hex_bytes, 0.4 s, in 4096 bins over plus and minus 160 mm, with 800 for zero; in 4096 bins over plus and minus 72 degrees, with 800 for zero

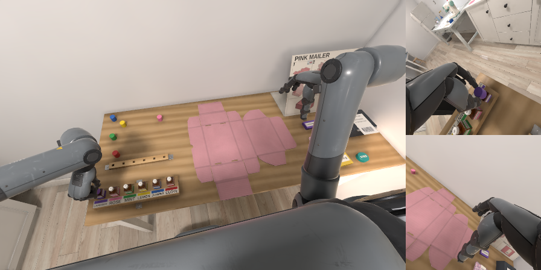R 291 391 387, 0 100 0, -21 0 98, 96, tips 17 -13 122, 29 106 123, 6 107 125, -18 107 121. L -391 615 171, 2 100 9, 24 -10 97, 12, tips 16 -26 123, 25 -65 125, 6 -45 63, -14 -43 56. Base. Camera 712, 0 83 55, 100 0 0

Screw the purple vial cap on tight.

8008008008008008000008008008008008008008008008008008008008068387AB80487D316CE97FF8307FE8027C780180080184E7FE82884D800800800
